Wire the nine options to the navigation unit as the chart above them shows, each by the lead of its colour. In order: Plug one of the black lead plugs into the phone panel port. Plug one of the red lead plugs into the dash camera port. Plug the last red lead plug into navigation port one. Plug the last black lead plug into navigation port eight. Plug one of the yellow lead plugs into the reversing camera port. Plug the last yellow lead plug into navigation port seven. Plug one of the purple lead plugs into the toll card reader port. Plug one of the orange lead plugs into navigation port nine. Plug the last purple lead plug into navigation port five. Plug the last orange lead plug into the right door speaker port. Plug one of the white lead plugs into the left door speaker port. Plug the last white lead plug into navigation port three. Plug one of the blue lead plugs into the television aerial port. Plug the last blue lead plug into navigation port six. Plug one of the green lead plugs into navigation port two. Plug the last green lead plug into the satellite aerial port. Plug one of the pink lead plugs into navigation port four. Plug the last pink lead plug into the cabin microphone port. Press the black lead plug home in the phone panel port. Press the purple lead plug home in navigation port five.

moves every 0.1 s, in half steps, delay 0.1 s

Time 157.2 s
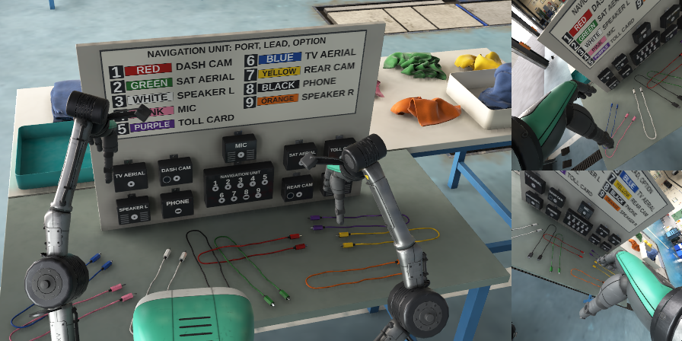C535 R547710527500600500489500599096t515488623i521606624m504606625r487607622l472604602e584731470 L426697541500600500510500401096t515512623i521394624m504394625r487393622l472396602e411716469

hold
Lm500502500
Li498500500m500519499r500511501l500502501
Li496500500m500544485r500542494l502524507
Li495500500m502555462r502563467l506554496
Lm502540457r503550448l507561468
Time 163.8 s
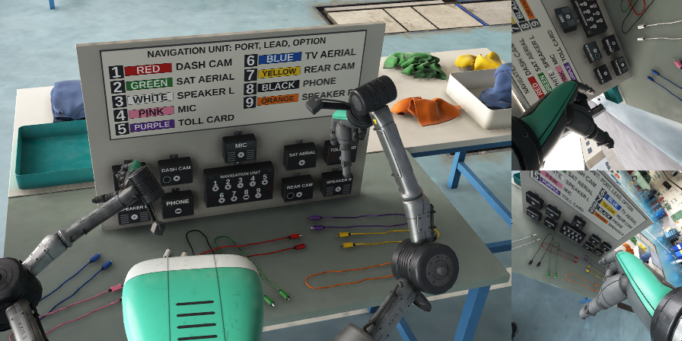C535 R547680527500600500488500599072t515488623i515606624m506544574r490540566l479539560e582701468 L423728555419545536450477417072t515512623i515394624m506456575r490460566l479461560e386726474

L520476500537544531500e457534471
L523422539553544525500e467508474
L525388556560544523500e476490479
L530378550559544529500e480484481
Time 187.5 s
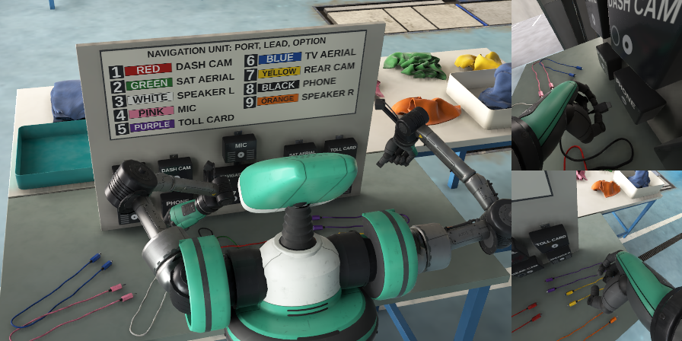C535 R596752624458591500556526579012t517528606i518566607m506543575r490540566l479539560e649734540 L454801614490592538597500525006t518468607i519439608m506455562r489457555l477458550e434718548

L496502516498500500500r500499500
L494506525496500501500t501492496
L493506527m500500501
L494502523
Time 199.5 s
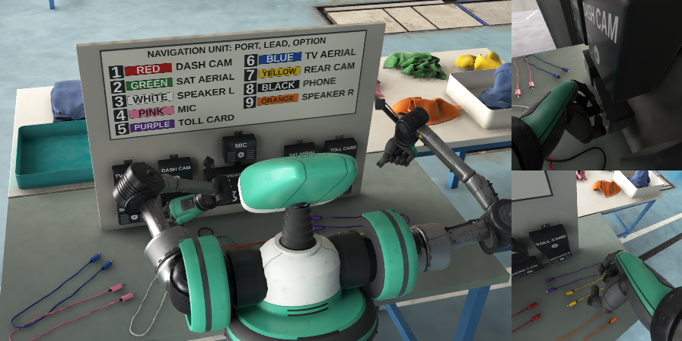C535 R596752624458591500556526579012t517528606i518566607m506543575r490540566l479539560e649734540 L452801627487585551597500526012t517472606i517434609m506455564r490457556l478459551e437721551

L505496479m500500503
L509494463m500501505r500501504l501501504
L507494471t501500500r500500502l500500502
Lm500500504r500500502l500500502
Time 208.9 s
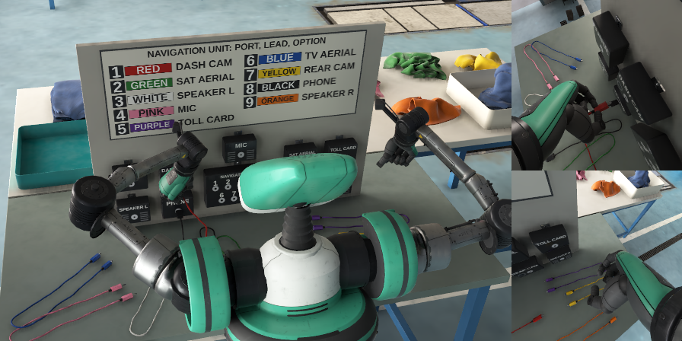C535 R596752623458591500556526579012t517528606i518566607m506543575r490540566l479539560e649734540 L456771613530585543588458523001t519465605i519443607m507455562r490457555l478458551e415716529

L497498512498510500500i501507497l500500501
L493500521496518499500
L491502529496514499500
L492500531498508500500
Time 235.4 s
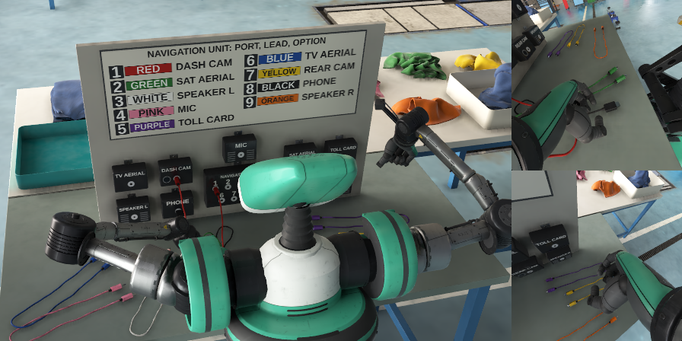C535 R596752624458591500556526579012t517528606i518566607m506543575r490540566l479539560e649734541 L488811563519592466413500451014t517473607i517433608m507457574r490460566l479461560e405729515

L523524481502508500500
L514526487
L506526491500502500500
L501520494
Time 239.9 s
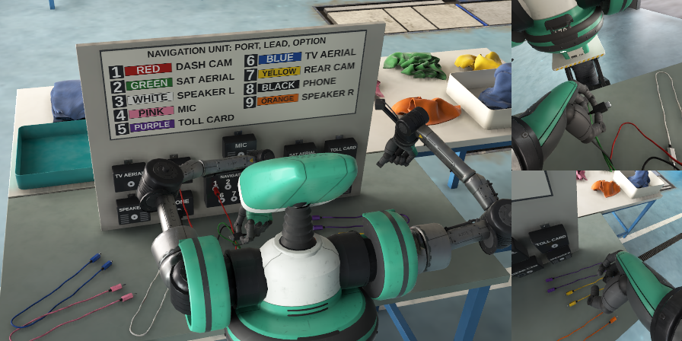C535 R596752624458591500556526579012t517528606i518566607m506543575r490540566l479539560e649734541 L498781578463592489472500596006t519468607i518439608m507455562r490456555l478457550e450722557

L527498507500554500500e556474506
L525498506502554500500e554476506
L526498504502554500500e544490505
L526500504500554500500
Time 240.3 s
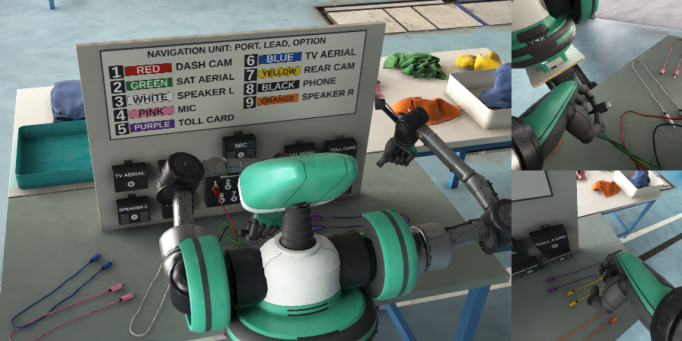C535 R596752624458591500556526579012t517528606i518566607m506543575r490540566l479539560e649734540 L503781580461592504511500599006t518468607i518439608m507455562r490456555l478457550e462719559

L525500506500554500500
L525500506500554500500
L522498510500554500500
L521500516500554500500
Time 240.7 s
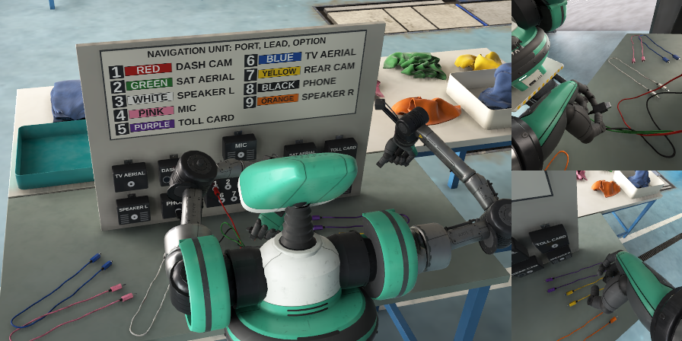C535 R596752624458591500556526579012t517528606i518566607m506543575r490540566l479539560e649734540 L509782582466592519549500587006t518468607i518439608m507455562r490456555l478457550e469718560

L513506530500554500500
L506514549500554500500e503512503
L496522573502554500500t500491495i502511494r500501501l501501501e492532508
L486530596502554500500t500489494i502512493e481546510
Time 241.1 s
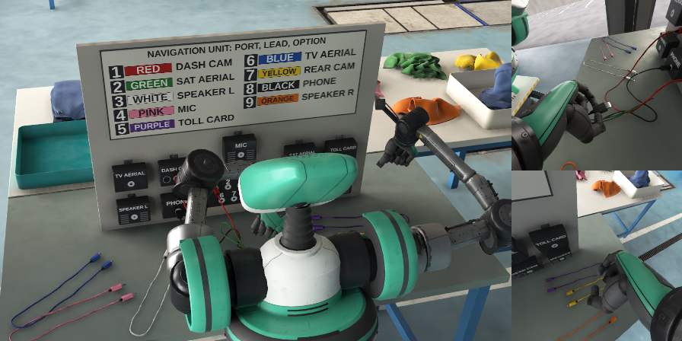C535 R596752623458591500556526579012t517528606i518566607m506543575r490540566l479539560e649734540 L512783589476592530579500561006t518468607i518439608m507455562r490456555l478457550e472718560

L480534604500548500500t501487493i503514491e479554509
L479534598500538500500t501485492i504516490e482560508
L478534587502524500500t501483490i503518488e488562505
L478532579504512499500t502481489i502519487e499560504
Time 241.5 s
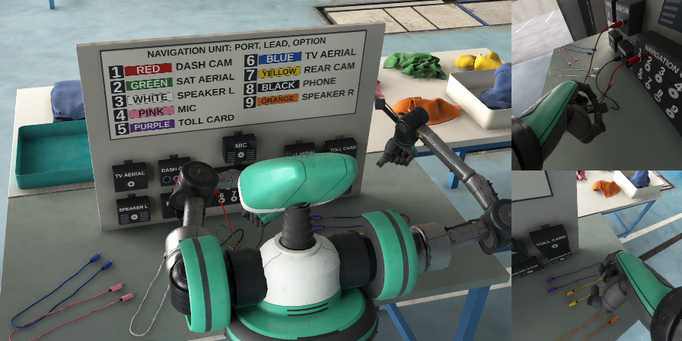C535 R596752624458591500556526579012t517528606i518566607m506543575r490540566l479539560e649734540 L510789610488593536595501531005t518468606i520440608m507455562r490457556l478458551e469729562

L480530569e510550502
L483528558502502500500e516538500
L488520540
L493508519
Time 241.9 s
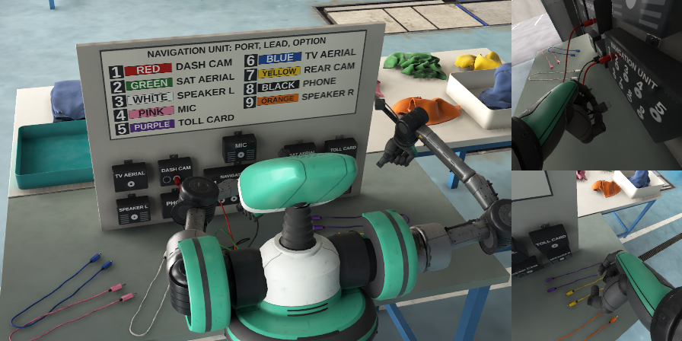C535 R596752624458591500556526579012t517528606i518566607m506543575r490540566l479539560e649734540 L506796625490592537597500525006t519468607i518440608m507455562r490457556l478458551e471739562

Lt501482490i504518489
Lt501487493i503514492m500500499r499499499l500499499
Lt500491495i502510494
Lt500492496i501509495
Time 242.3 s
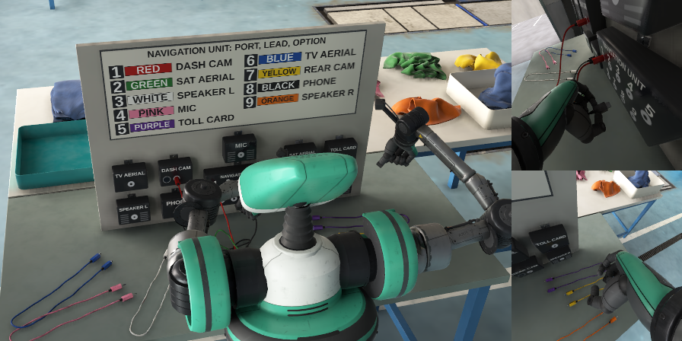C535 R596752624458591500556526579012t517528606i518566607m506543575r490540566l479539560e649734540 L505797627490592538597500525006t519468607i519440608m507455562r490457556l478458551e472740562

hold
Lm500500501
L500500502
L495500513500496502500
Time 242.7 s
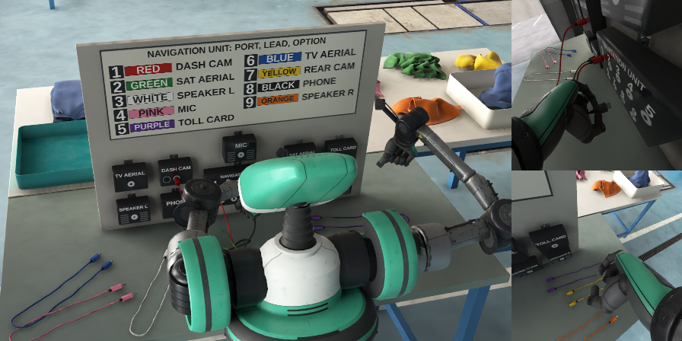C535 R596752624458591500556526579012t517528606i518566607m506543575r490540566l479539560e649734540 L505797627490592538597500525006t518468607i519439608m507455562r489456555l478457550e472740562

L492498525500494502500e521510499
L491498527e520514501
L492500523e515512500
L495500513e508506500
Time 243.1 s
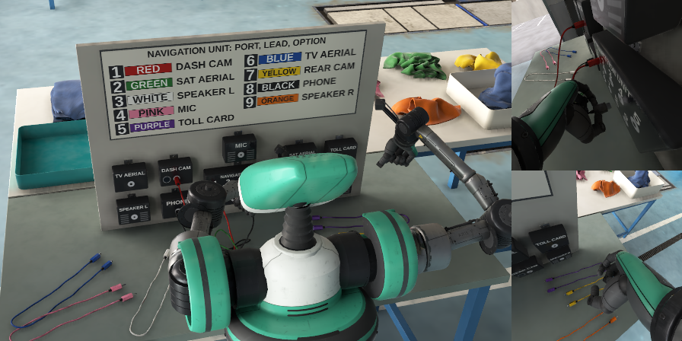C535 R596752624458591500556526579012t517528606i518566607m506543575r490540566l479539560e649734540 L504797631488592537596501528006t518468607i519439608m507455562r489456555l478457550e475742562

hold
hold
hold
L500498502501500502500
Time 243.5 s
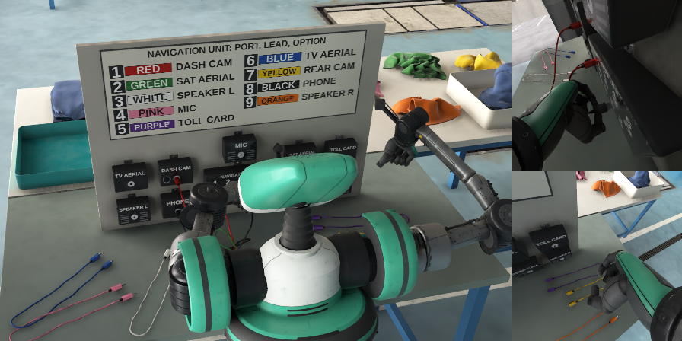C535 R596752624458591500556526579012t517528606i518566607m506543575r490540566l479539560e649734540 L503797633488592537596501528006t518468607i519439608m507455563r489456555l478457550e476742562

L499500504
L498500508
L498500510502500500500
L499498510
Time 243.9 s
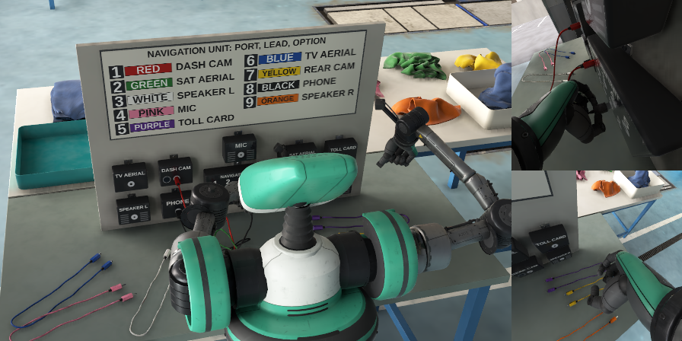C535 R596752624458591500556526579012t517528606i518566607m506543575r490540566l479539560e649734540 L503797634487592538596502528006t518468606i519439608m507455563r489456555l478457550e477742562

L499498512t502491496i501510494l500501501
L499498512t502489494i501512492
L497498512t503487493i502514491
L497498512t503485492i503516490
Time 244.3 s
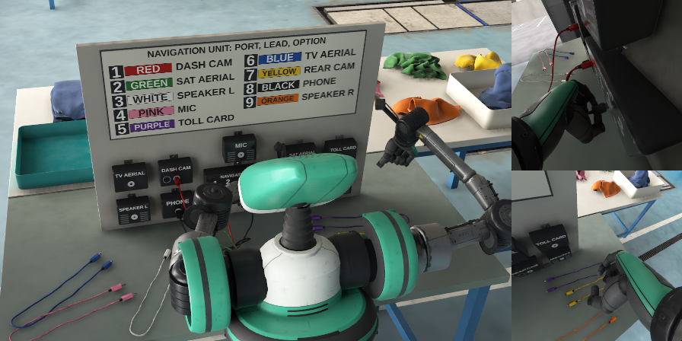C535 R596752623458591500556526579012t517528606i518566607m506543575r490540566l479539560e649734540 L503797635487591538596502528006t517468606i518439608m507455563r489456555l477458551e479742562

L497498512t503483491i504518489
L497498512t503481489i504519487
L499498512i502520487
L499500510
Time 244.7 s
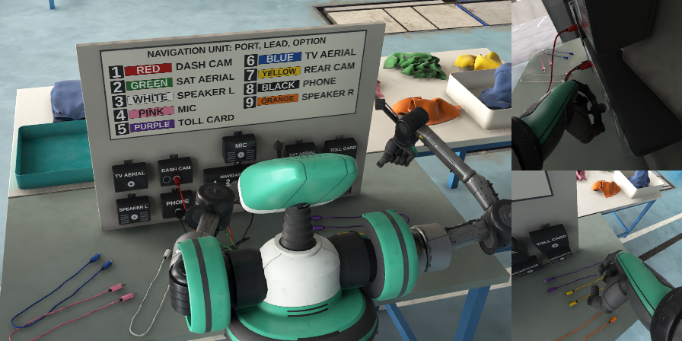C535 R596751623458591500556526579012t517528606i518566607m506543575r490540566l479539560e649734540 L503796636487591538596502528006t517468606i519439608m507455563r489456555l477458551e480742562

L499500512
L498500514
hold
L499500512500502500500
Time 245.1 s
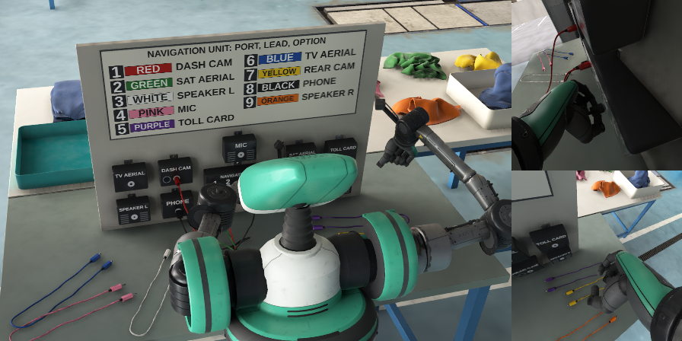C535 R595751623458591500556526579012t517528606i518566607m506543575r490540566l479539560e649734540 L503796637487591538596502528006t517467606i518439608m507455563r489456555l477458551e482742561

L499500512
L498500514
hold
hold
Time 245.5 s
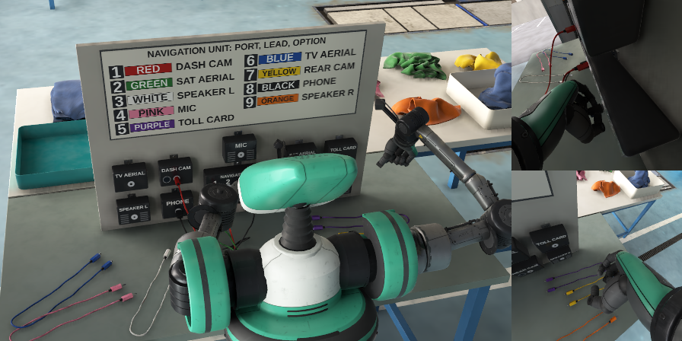C535 R595751623458591500556526579012t517528606i518566607m506543575r490540566l479539560e649734540 L503796638487591538596502528006t517467606i518439608m507455563r489456555l477458551e482742561

L499500510
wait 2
L501500502
L501500496t503486493i503516491
L501500496t501495498i501506498
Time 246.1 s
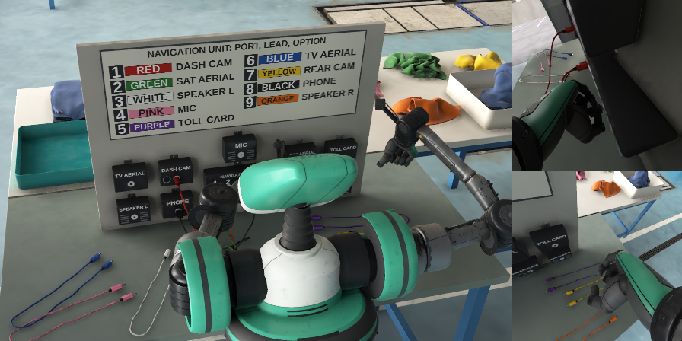C535 R596751623458591500556526579012t517528606i518566607m506543575r490540566l479539560e649734540 L503796638487591539596502528006t518467606i518439608m507455563r489456555l477458551e482742561

Lt499501500i499500500
Lt499502500i498499500
Lt500503501i499497500
Lt500503500
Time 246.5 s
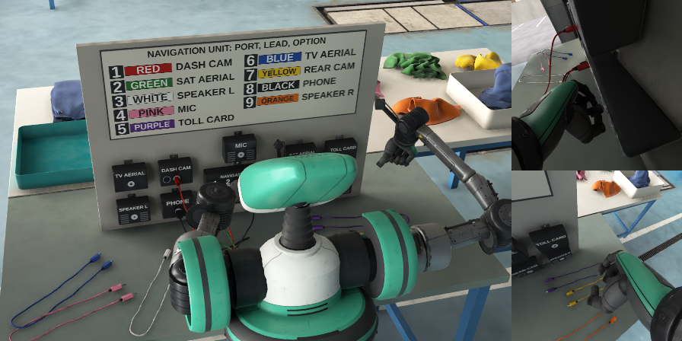C535 R596752624458591500556526579012t517528606i518566607m506543575r490540566l479539560e649734540 L503796638487591539596502527007t518469606i518438609m507455563r489456555l477458551e481742562

Li499497500
hold
Lm500501504r500502504l501502502
Li500499499m500502507r500501504l501502503
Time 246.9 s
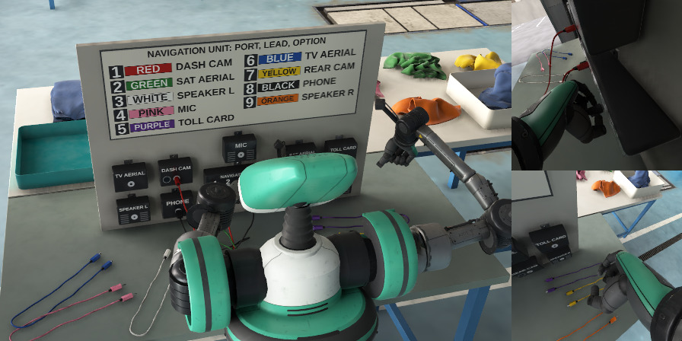C535 R596752624458591500556526579012t517528606i518566607m506543575r490540566l479539560e649734540 L503796638487591538596502527012t518472606i517434609m507455563r489456555l477458551e481742562

L501498496i500500499m500502507r501503505l501502506
L504498484502500500500m499500506r501501505
L507496471504500501500m499500505r500500504
L509496465506500501500r500499503l501500502
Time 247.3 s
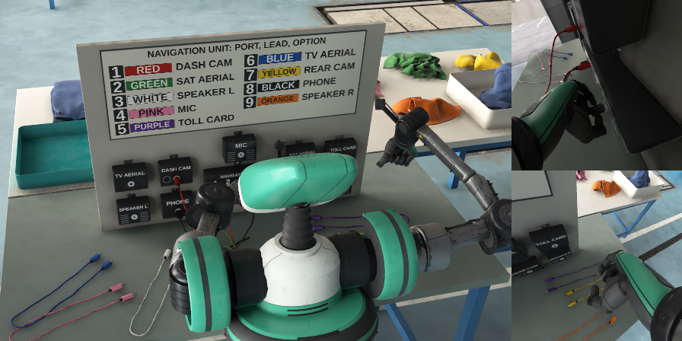C535 R596752624458591500556526579012t517528606i518566607m506543575r490540566l479539560e649734540 L503796636487591539596502527011t518472606i517434608m506457570r490459561l478461556e479742562

L508496469m500500502r500500502
L503498480502500500500l500500502
Lr500501501
Lr500501501l500500501
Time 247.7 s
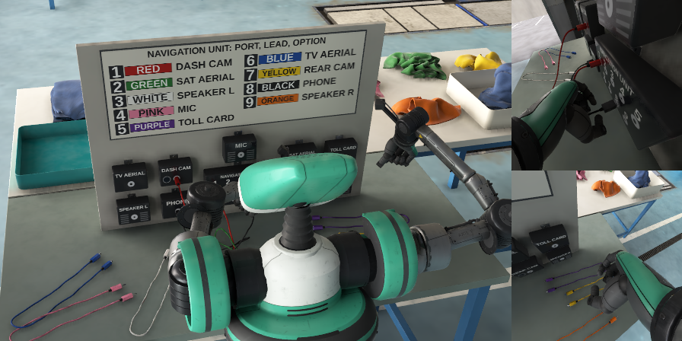C535 R596752624458591500556526579012t517528606i518566607m506543575r490540566l479539560e649734540 L505795630487590542596502527011t518472606i517434608m506457574r490459565l479461559e474742562

hold
L500500502r500500501
L497502512506500500500
L495506521512502501500
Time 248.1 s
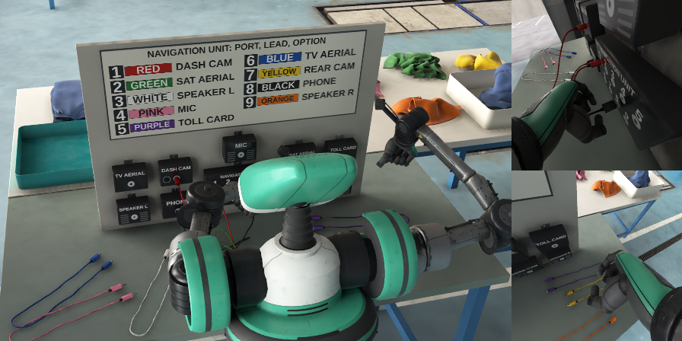C535 R596752624458591500556526579012t517528606i518566607m506543575r490540566l479539560e649734540 L505796631487590542596502527011t518472606i517434608m506457574r490460566l479461560e474742562

L492510525514502501500e498518500
L492510523514502501500e498524500
L494506515e498518500
hold
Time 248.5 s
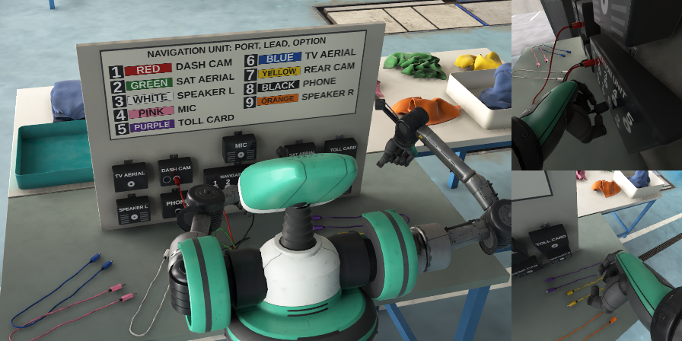C535 R596752624458591500556526579012t517528606i518566607m506543575r490540566l479539560e649734541 L503797636486586550597500526011t518472606i517434608m506457574r490460566l479461560e474745562

hold
Lt500497500i500503500
Lt500495500i501505500
Li501505500
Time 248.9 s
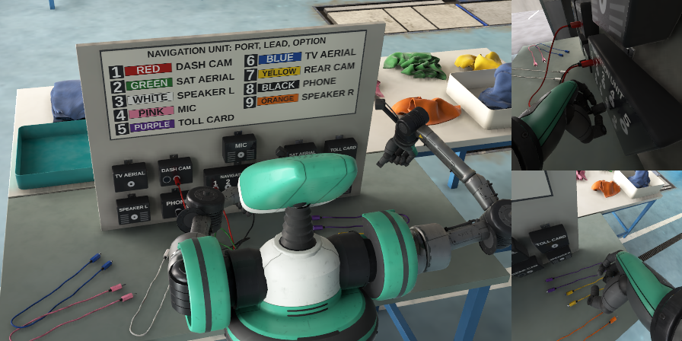C535 R596752624458591500556526579012t517528606i518566607m506543575r490540566l479539560e649734541 L503797636486585551597500526011t518471606i517434608m506457574r490460566l479461560e474745562

Lt500499500i501505500
Lt500502500i500501500
Lt501494497i501508496m500500499r500500498l500500499
Lt502485492i503515491m500500497r500500497l501500497
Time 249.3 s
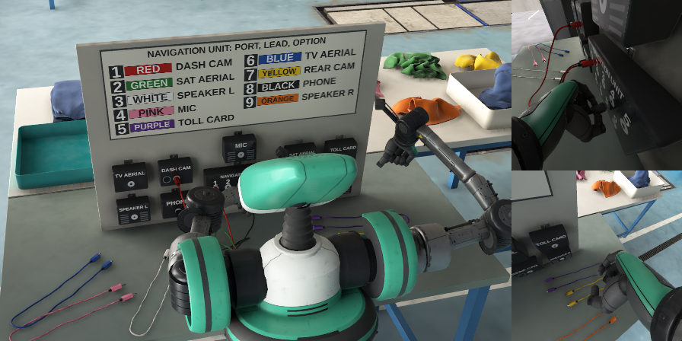C535 R596752624458591500556526579012t517528606i518566607m506543575r490540566l479539560e649734541 L503797636486585551597500526007t517469607i518438608m506457574r490460566l479461560e474745562

Lt502479489i504519488
Li503520487m500500497r500500497l501499497
Lm500500497r500500497
Lt503480489m500500497r500500497l500500498
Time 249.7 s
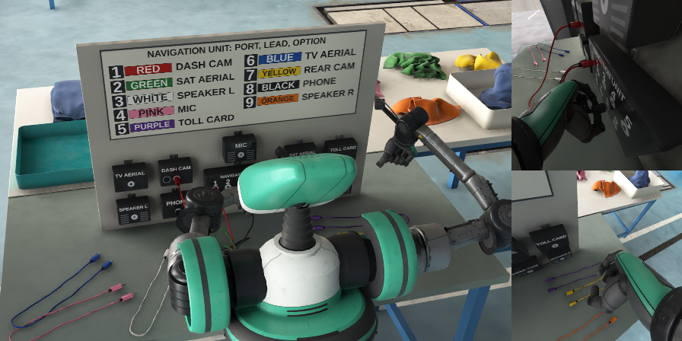C535 R595752623458591500556526579012t517528606i518566607m506543575r490540566l479539560e649734541 L503797636486585551597500526004t517467606i519439608m506457571r490460563l479461557e474745562

Lm500500497r500500497l500500498
Lm500500497l500500498
Lt503480488m500500497r500499497l500499498
hold
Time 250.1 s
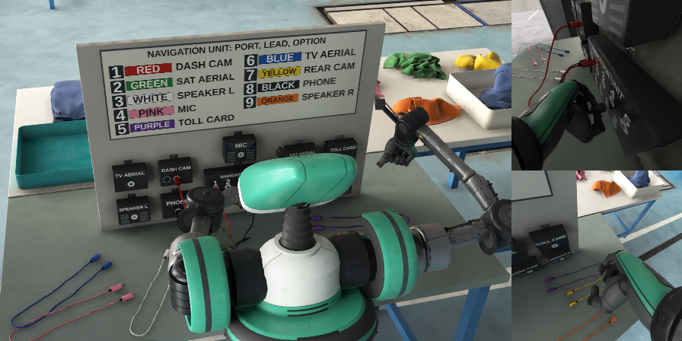C535 R596752624458591500556526579012t517528606i518566607m506543575r490540566l479539560e649734541 L503797636486585551597500526004t517467606i518439608m506457566r490460559l479460554e474745562

Lm500499498l500499498
L499500498m500499498r499499498
hold
hold
hold
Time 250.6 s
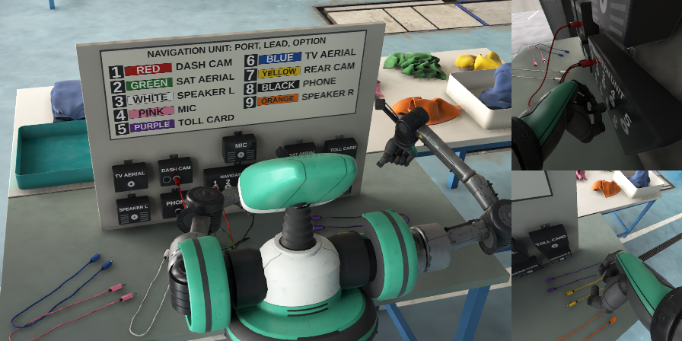C535 R596752624458591500556526579012t517528606i518566607m506543575r490540566l479539560e649734541 L503797636486585551597500526005t518467607i518439608m506456563r490458556l478459551e474745562

L500500500
hold
L500500502
L499498504
L500496508
L499496510
L499496512
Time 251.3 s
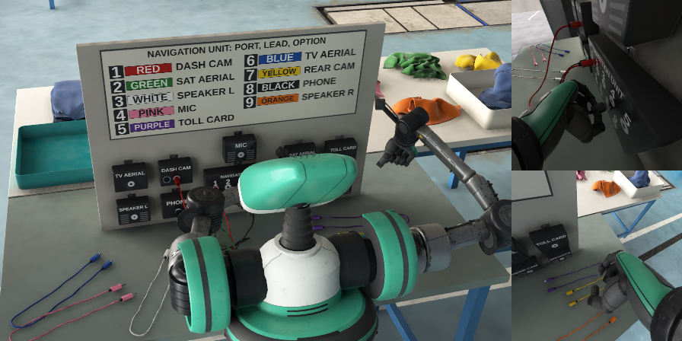C535 R596752623458591500556526579012t517528606i518566607m506543575r490540566l479539560e649734541 L503797636486585551597500526005t518467607i518439608m506456563r490458556l478459551e474745562

L498496514
L498496514
L498496514
L500498515
